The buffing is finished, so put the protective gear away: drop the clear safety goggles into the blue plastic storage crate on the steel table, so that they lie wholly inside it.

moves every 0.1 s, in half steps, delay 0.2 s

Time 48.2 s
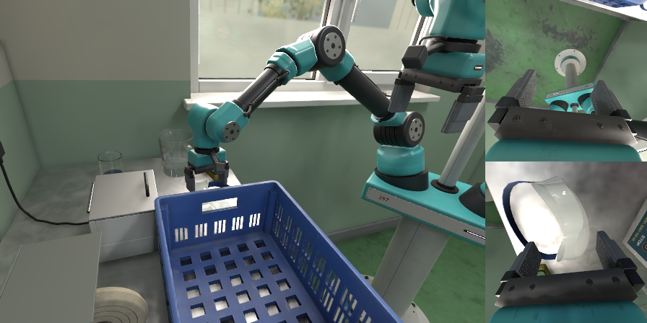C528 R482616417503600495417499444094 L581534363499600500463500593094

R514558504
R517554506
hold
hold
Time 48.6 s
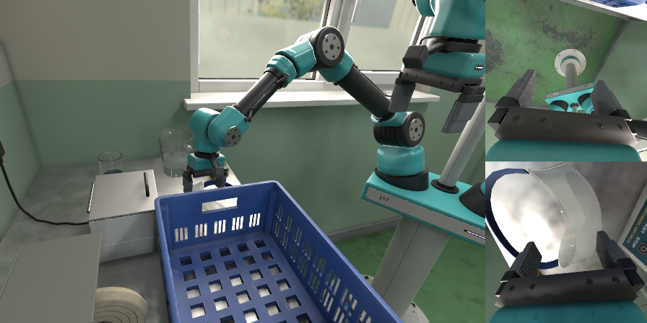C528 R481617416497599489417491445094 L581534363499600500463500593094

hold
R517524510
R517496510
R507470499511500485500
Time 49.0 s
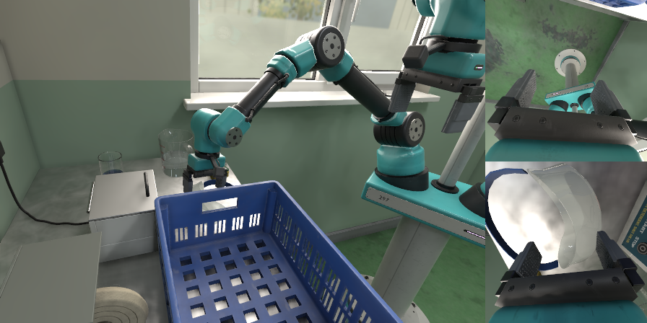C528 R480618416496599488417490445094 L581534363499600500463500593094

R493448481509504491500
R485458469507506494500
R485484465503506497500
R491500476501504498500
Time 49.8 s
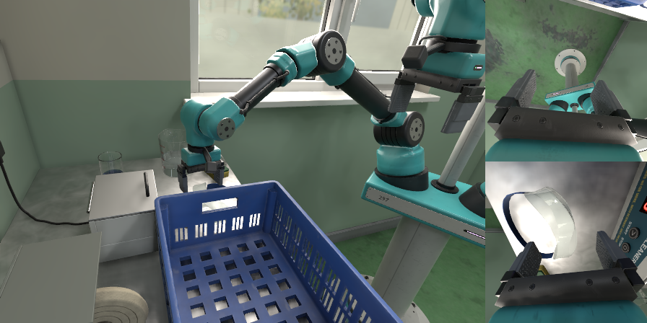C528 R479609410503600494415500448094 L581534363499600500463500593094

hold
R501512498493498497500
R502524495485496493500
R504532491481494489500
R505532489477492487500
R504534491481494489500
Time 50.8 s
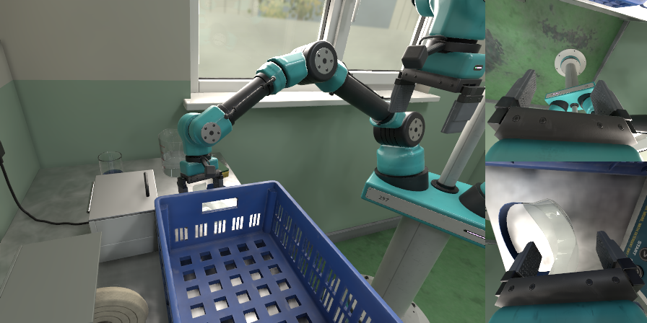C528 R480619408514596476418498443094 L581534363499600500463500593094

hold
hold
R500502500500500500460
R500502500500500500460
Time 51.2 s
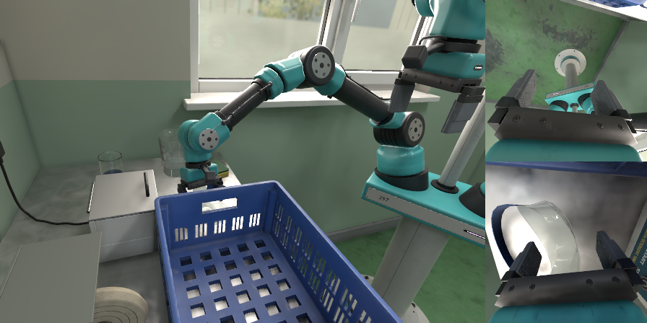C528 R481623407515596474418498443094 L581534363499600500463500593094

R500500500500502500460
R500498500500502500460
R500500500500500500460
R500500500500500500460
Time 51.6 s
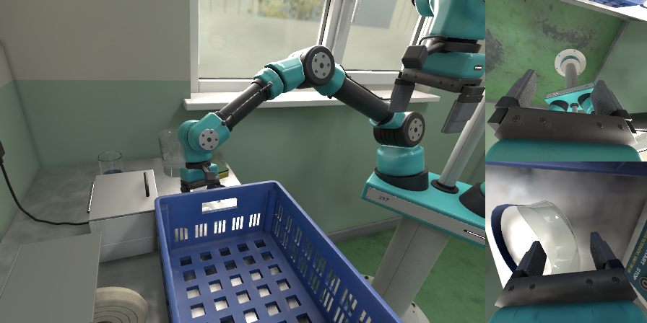C528 R481623407515596474418498443071 L581534363499600500463500593094

R500500500500500500460
R500500500500500500490
R500484500500500500490
R499454502500500500490
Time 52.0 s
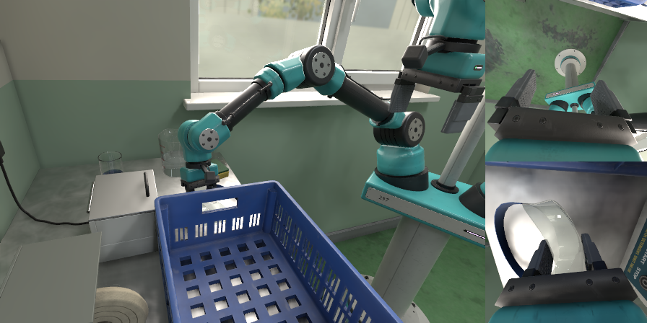C528 R481623407515596474418498443049 L581534363499600500463500593094

R499424502
R499402502501502498500
R501392498501504498500
R500392496501504498500
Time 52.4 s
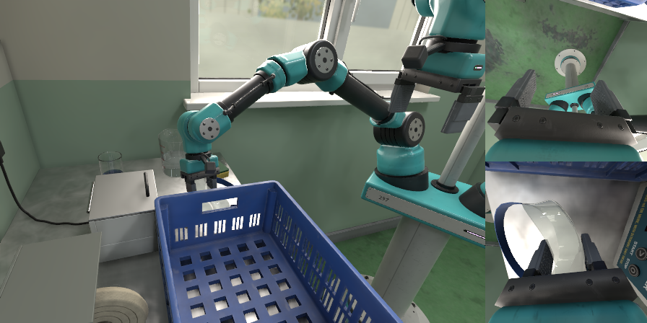C528 R481614407515596474418497443049 L581534363499600500463500593094

R501396487499504497500
R505398478499506497500
R509416471501506498500
R510438467501506498500
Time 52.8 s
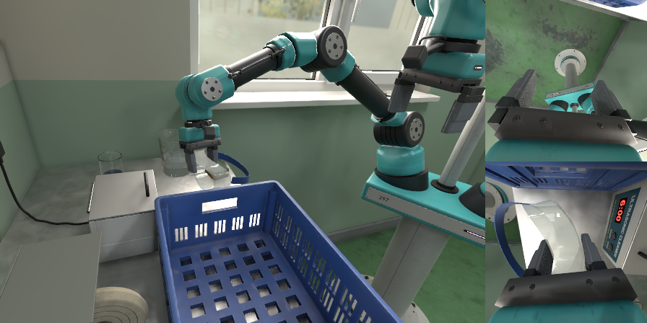C528 R480591406515595474416499446049 L581534363499600500463500593094

R508464473501504498500
R503486488
hold
R500500500
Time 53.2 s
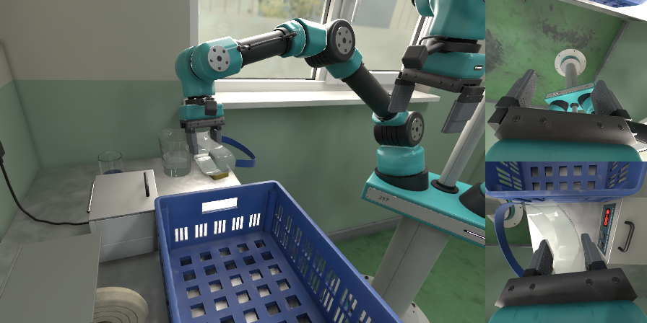C528 R482577400515595474414500450049 L581534363499600500463500593094

hold
R505492485500502500500
R514478460500506500500
R522470433501508498500
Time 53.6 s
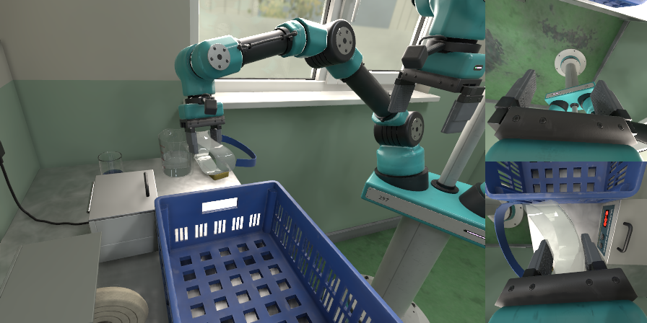C528 R482576399515595474413500450049 L581534363499600500463500593094

R529474412501508498500
R533486399503508499500
R532496396503508499500
R532512396501508498500
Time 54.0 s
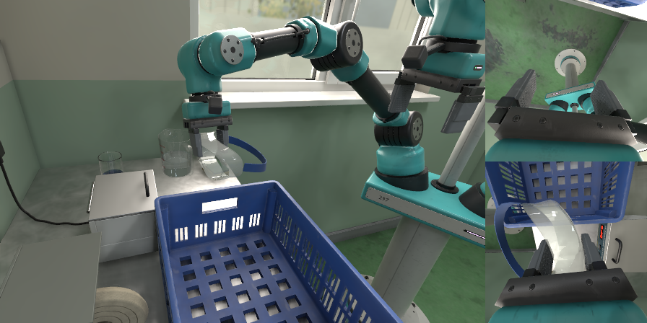C528 R488571383514595474411501455049 L581534363499600500463500593094

R530524400500508500500
R527542402500508500500
R520560412500506500500
R511578432
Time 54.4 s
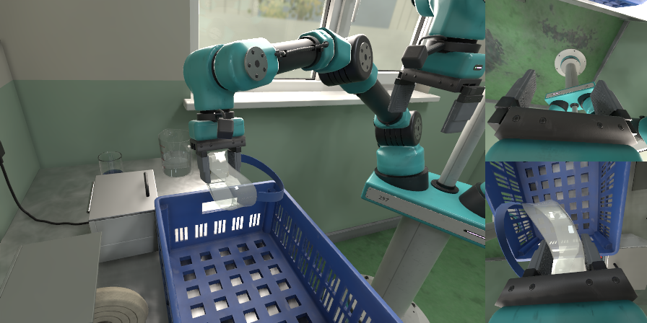C528 R495574360513596474408502461049 L581534363499600500463500593094

R503594451499502502500
R495604472
R491608485
R492596494497498501500
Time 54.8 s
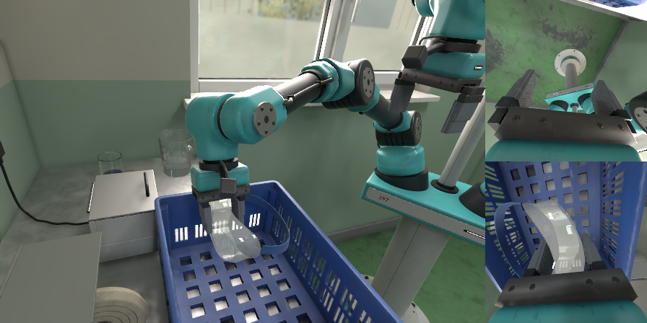C528 R497593347512596474407502463049 L581534363499600500463500593094

R495582498
R498562499
R500548500
R500530500
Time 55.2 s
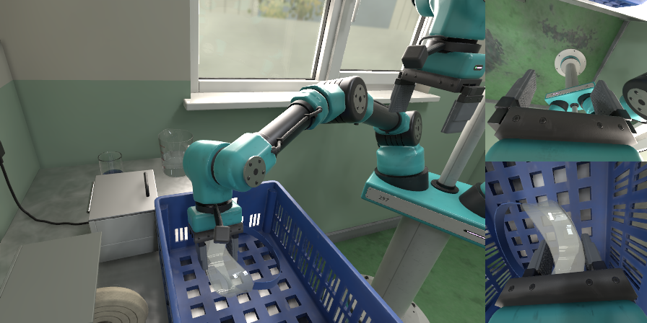C528 R495612346512596473407501462049 L581534363499600500463500593094

hold
hold
hold
hold
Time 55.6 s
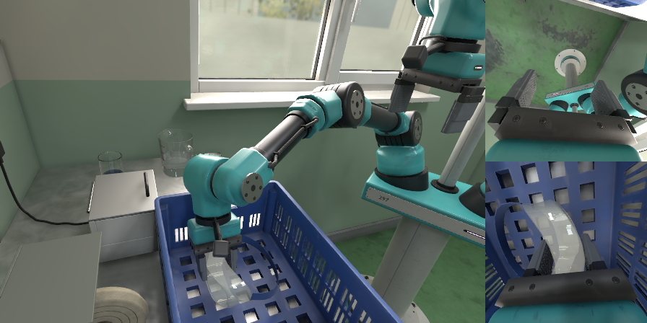C528 R495618346512596473407501462049 L581534363499600500463500593094

R500500500502500501523
hold
hold
hold
hold
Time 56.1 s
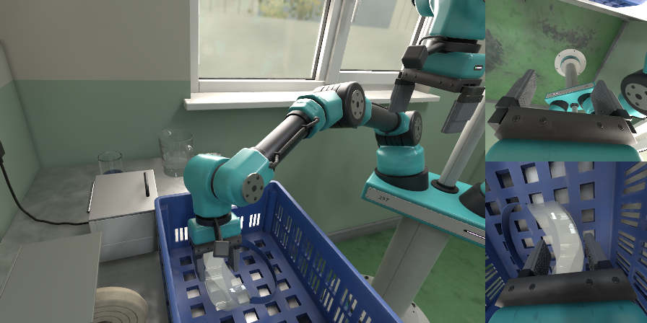C528 R495618346511596474407501462064 L581534363499600500463500593094

hold
R500496500
R501472503
R501444507
R507422514
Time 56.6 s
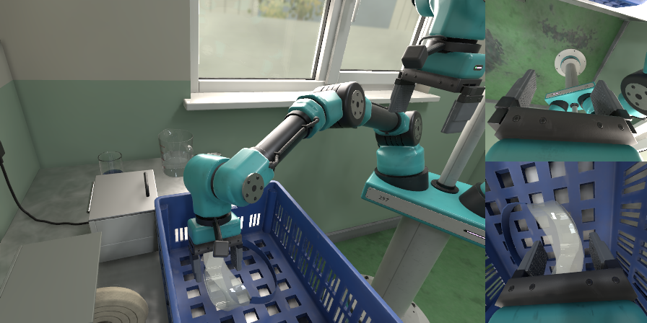C528 R495618346511596474407501462072 L581534363499600500463500593094

R514412517
R521404521
R527408523
R532412526
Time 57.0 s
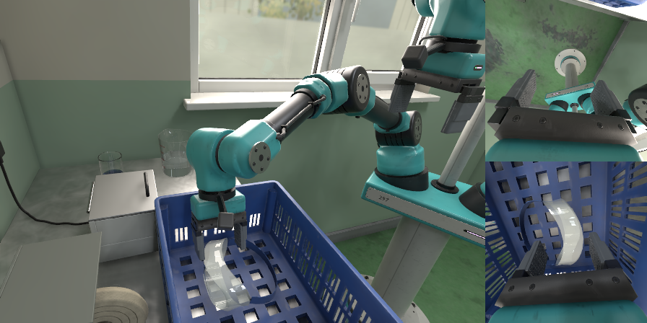C528 R496605348511596473407500462072 L581534363499600500463500593094

R535412529
R537414530
R537422525
R530436520
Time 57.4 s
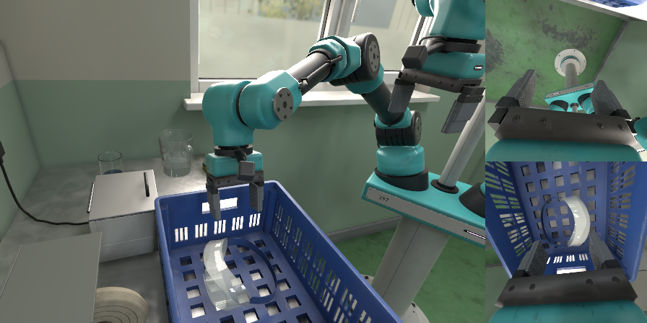C528 R503585353511596473407500462072 L581534363499600500463500593094

R521454516
R511474509
hold
R500500500
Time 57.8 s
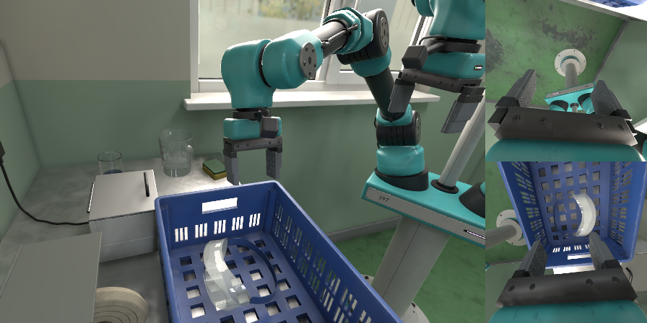C528 R510568358511596473407500462072 L581534363499600500463500593094

hold
hold
hold
hold
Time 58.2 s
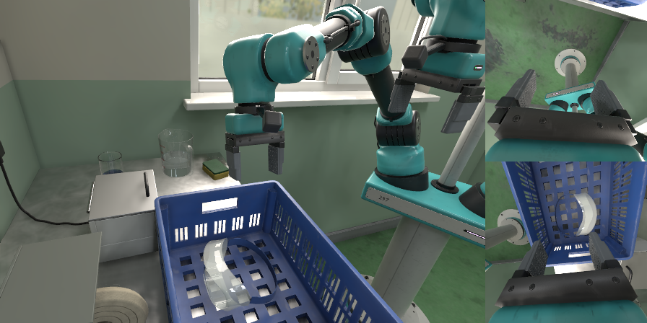C528 R510567359511596474407501462072 L581534363499600500463500593094

hold
hold
hold
hold
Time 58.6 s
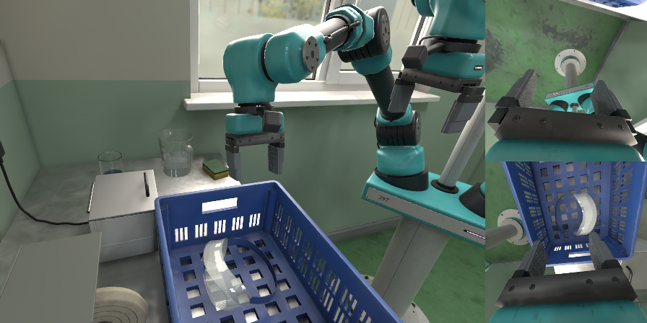C528 R510567359511596474407501462072 L581534363499600500463500593094

done
